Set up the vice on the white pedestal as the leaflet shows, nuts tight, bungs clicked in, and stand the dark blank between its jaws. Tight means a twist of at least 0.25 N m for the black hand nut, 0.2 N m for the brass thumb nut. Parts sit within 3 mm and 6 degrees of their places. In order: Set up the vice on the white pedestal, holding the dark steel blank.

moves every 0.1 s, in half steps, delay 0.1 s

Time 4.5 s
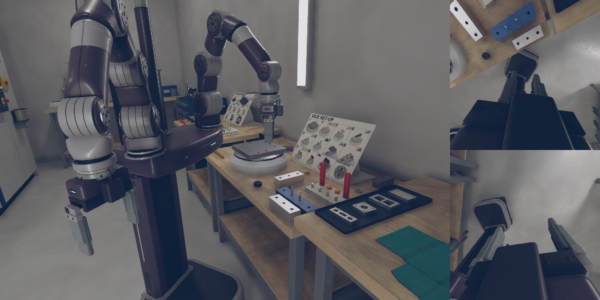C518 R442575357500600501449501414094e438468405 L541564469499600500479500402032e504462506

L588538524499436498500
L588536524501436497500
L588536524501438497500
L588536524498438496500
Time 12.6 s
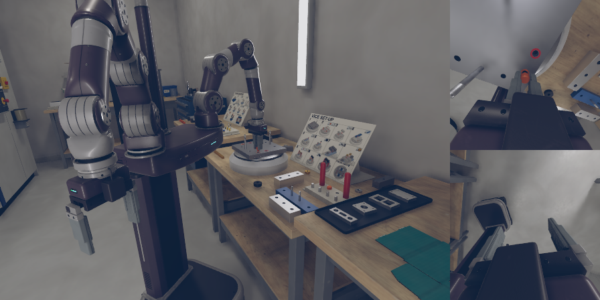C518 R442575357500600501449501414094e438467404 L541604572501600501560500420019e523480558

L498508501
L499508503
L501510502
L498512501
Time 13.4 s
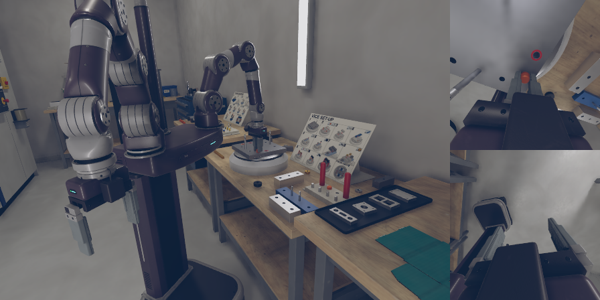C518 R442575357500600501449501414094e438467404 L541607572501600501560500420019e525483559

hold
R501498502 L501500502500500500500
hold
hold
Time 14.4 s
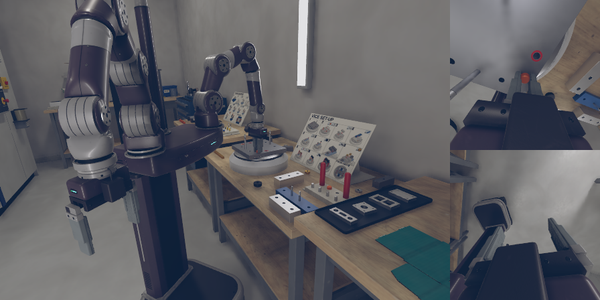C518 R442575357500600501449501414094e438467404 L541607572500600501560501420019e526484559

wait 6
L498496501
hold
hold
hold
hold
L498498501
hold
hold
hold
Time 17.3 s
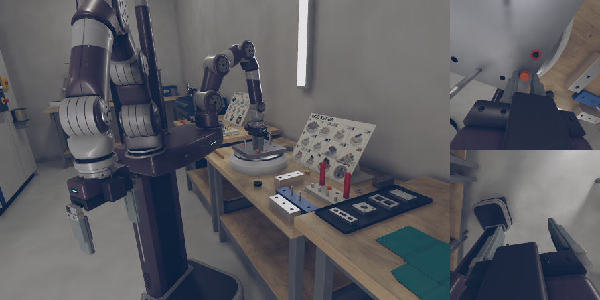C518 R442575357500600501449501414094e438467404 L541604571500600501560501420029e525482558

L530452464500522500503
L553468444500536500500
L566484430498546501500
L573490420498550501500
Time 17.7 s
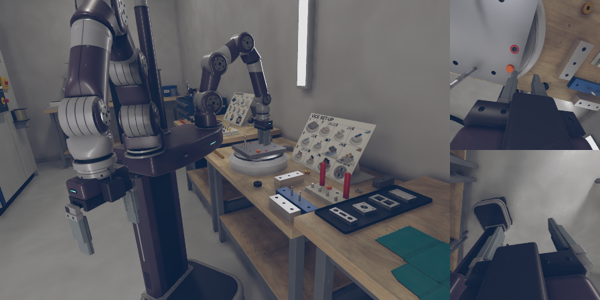C518 R442575357500600501449501414094e438467404 L549595562500600502543501410032e523475549

L574492418498550501500
L574492418497550499500
L576492417497552499500
L574492418497550499500
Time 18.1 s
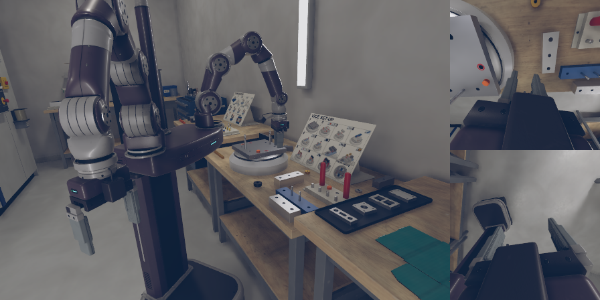C518 R442575357500600501449501414094e438467404 L565594544500600502508502400032e530476538

L574492418497550499500
L576492417497550499500
L574492418497550499500
L574492418497550499500
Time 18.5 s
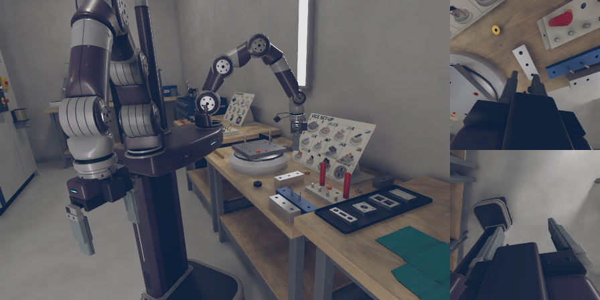C518 R442575357500600501449501414094e438467404 L581592527499600501471501404032e537480527

L574492418499550498500
L573494420499550498500
L569496422497550499500
L566508425497548499500
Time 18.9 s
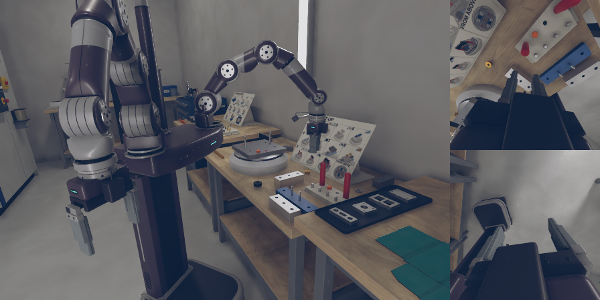C518 R442575357500600501449501414094e438467404 L597591509500600502438501421032e544487517

L562524431497544499500
L542546455497528499500
L519562479
L507570495498502496500
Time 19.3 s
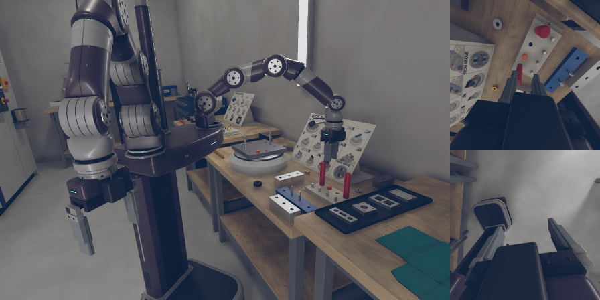C518 R442575357500600501449501414094e438467404 L608598497499600501421500439032e552500510

L500572500
L499572503
L499570503
L499564503
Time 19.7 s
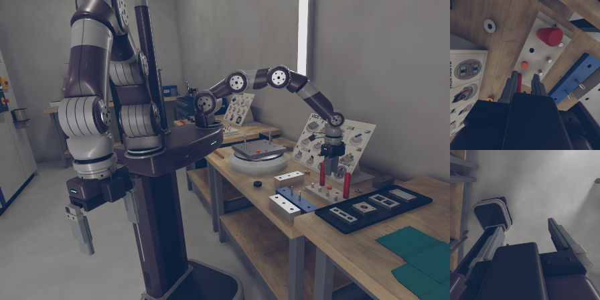C518 R442575357500600501449501414094e438467404 L608613497500600501420500439032e555511509

L498552501
L500528500
hold
hold
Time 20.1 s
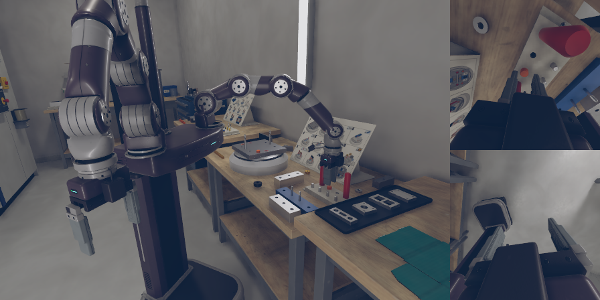C518 R442575357500600501449501414094e438467404 L608622497500600501420501439032e557519508

L498498501
L499502503
L499512503
L500522504499500498500
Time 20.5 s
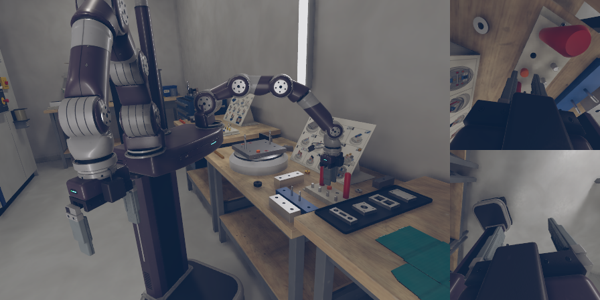C518 R442575357500600501449501414094e438467404 L608623497501600501420501439032e557519508

L499524503
L499522503
L499514503
L498508501
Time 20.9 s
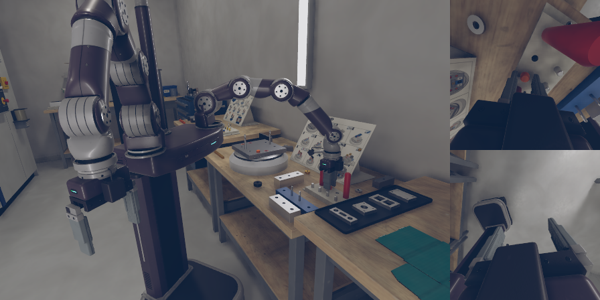C518 R442575357500600501449501414094e438467404 L608628497501600500420501439032e558523508

hold
hold
L499498503498500501468
hold
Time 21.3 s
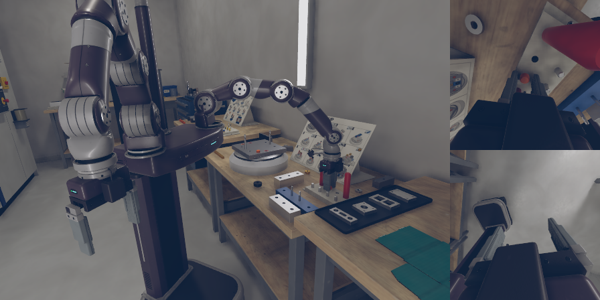C518 R442575357500600501449501414094e438467404 L608629497501600500420501440031e558524508

L499498503500500500500
hold
hold
hold
L498472501
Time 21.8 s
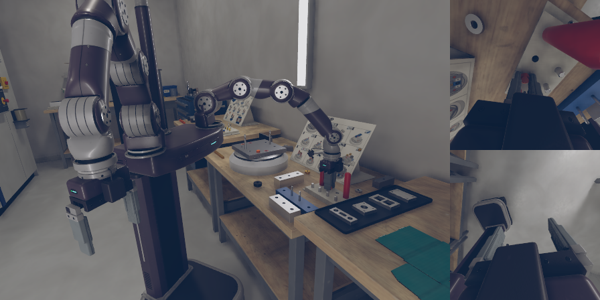C518 R442575357500600501449501414094e438467404 L608629497501600500420501440019e558524508

L498444501
L498416501
L498398501
L496388502
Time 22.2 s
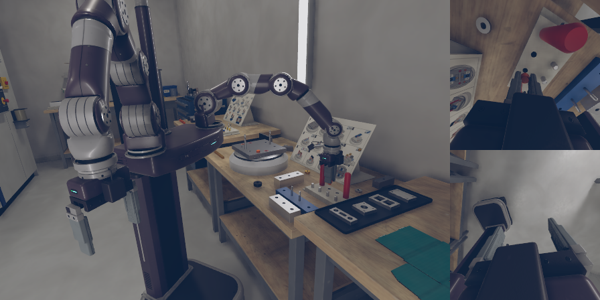C518 R442575357500600501449501414094e438467404 L608618497502600500420501440019e556515509

L492390508
L477404529
L461424553
L444454575
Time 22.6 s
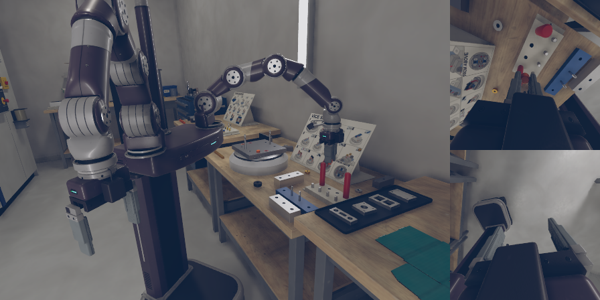C518 R442575357500600501449501414094e438467404 L606596499502600500420501440019e550498511

L436478587
L432496593
L432506593
L432510593
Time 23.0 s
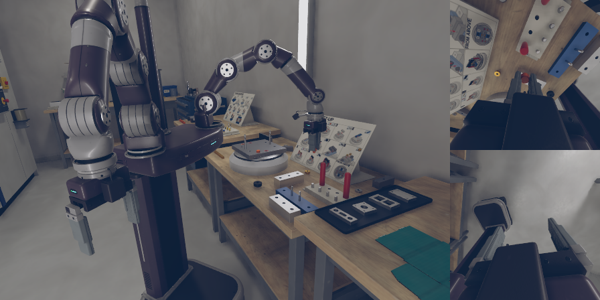C518 R442575357500600501449501414094e438467404 L594590517502600499420501440019e543485521

L433508590
L431508591
L430510594
L432510593
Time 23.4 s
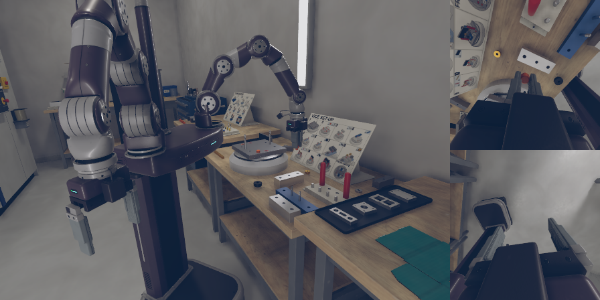C518 R442575357500600501449501414094e438467404 L580592536502600499420501440019e537480532

L432510593
L431510591
L431510591
L434508592
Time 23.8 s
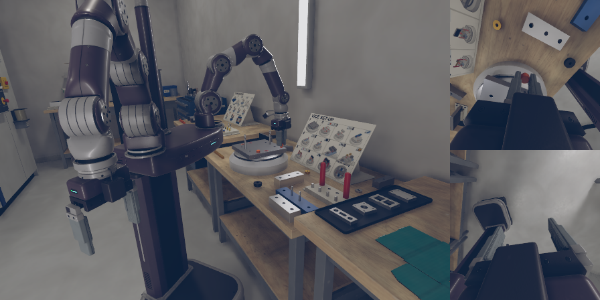C518 R442575357500600501449501414094e438467404 L566595555501600499420501440019e531478543

L432508593
L431510591
L431510591
L433510590
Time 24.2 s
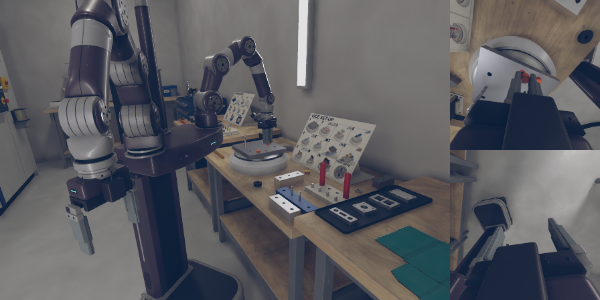C518 R442575357500600501449501414094e438467404 L552596575502600499420501440019e524478556

L434512592
L434512592
L433510590
L435514589
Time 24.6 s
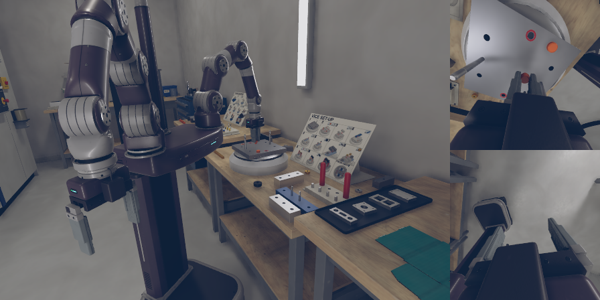C518 R442575357500600501449501414094e438467404 L539599594501600500420501440019e517481568

L435518585500500500500
L448518569
L462516550
L480508525
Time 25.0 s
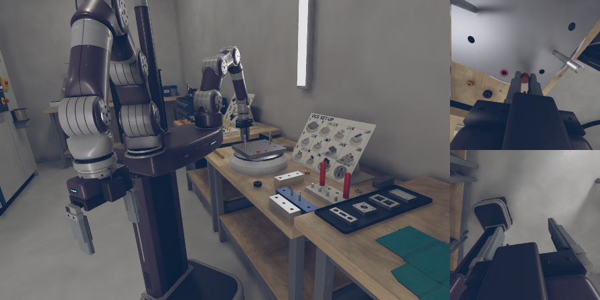C518 R442575357500600501449501414094e438467404 L526602611502600499420501440019e509486579

L492502508
hold
hold
hold
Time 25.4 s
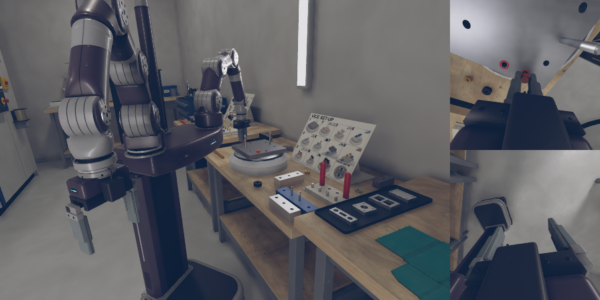C518 R442575357500600501449501414094e438467404 L523603615501600500420501440019e508488581

hold
L502500499
hold
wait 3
L499502498503500501500
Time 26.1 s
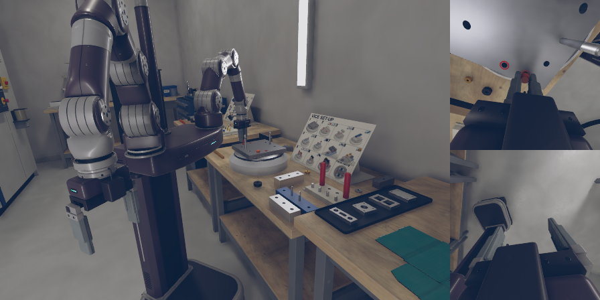C518 R442575357500600501449501414094e438467404 L524604615501600500420501440019e508488581

L499504498
L500508500
L500510500
L500510500
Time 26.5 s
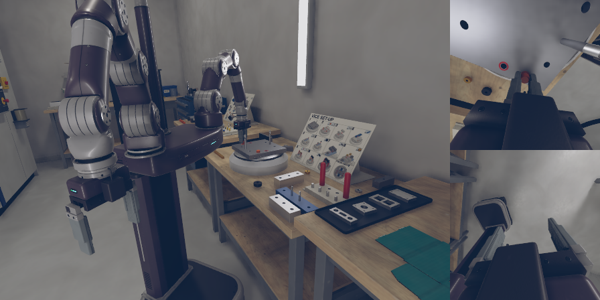C518 R442575357500600501449501414094e438467404 L523605615500600501420501440019e508488581

L502512499
L502514499
L502516499
L502520499
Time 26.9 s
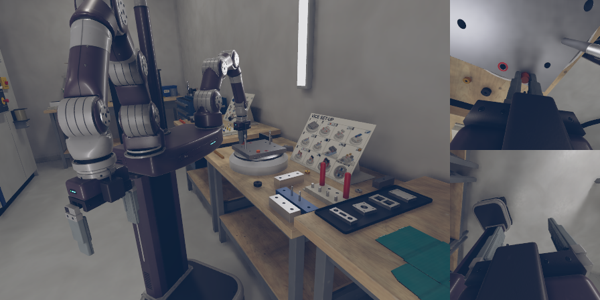C518 R442575357500600501449501414094e438467404 L523606615501600501420501440019e509489582

L502520499
hold
hold
L502504499
L502498499
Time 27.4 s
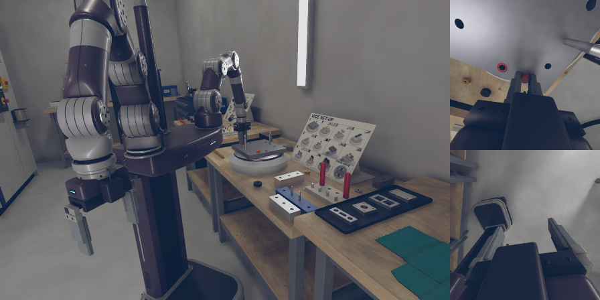C518 R441575357500600501449501414094e438467404 L523607615501600501420501440019e509490582

L502496499
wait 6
L499498498500500500500
hold
hold
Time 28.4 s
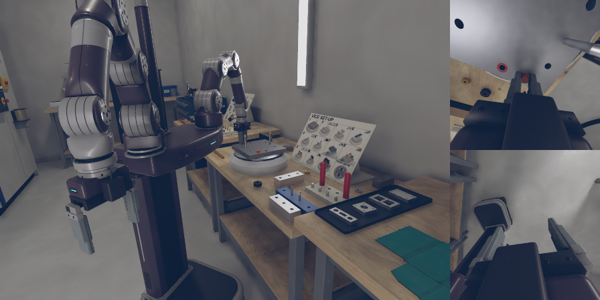C518 R442575357500600501449501414094e438467404 L523607615500600501420501440019e509490582

hold
L499498498500500500510
hold
hold
hold
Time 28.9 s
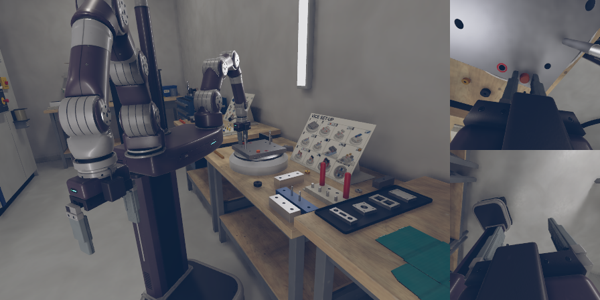C518 R442575357500600501449501414094e438467404 L523607615500600501420501440029e509490582

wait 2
L504474498
L506446493
L512424482500506500500
L519418466500512500497
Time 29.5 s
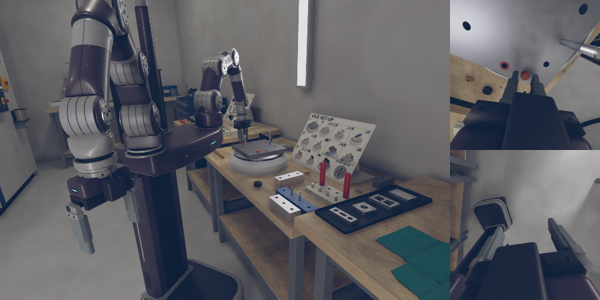C518 R442575357500600501449501414094e438467404 L524602614500600501420501440029e508486579

L529420449500518500500
L540430434498522501500
L549454419498526501500
L555482408498528501500
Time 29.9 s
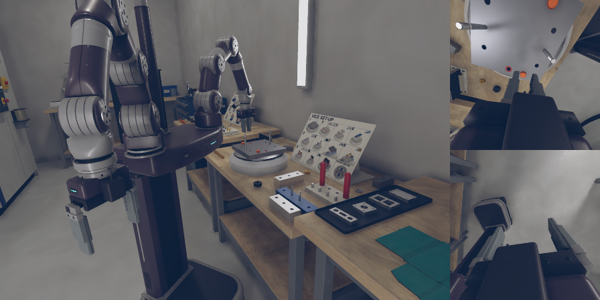C518 R442575357500600501449501414094e438467404 L530585604500600502414501450026e507474566

L556506405498532501500
L557520407497534499500
L557528407497532499500
L554532406497532499500
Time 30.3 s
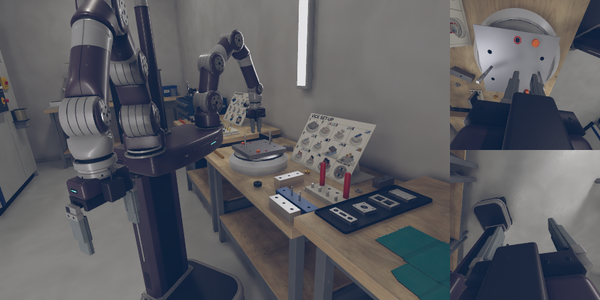C518 R442575357500600501449501414094e438467404 L542585585500600502404501471026e513471556

L554534406497532499500
L555534408497532499500
L558534409497530499500
L555536408497530499500
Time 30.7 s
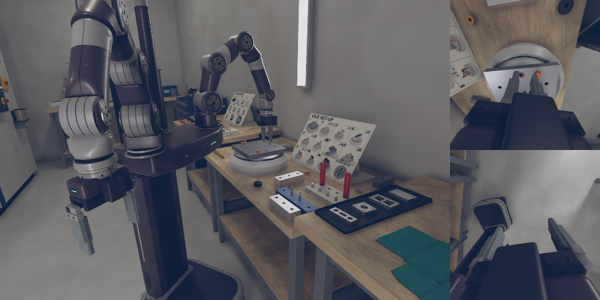C518 R442575357500600501449501414094e438467404 L554592565500600502400500493026e523475548

L555536408499530498500
L555536408499530498500
L555536408497530499500
L553536409497530499500
